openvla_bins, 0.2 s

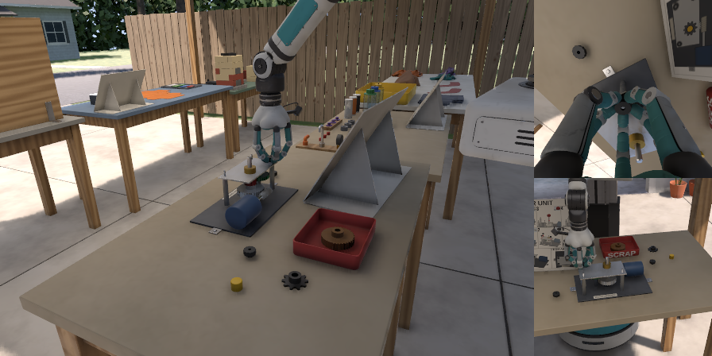R 14 -62 1042, 3 93 37, -31 36 -88, 21, tips 0 -18 146, 17 -6 146, 10 15 146, -11 16 146, -18 -6 146. Camera 438, -3 -93 -37

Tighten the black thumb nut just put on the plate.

128 128 128 129 201 158 9 128 128 128 128 128 128 128 128 128 128 128 128 128 128 128
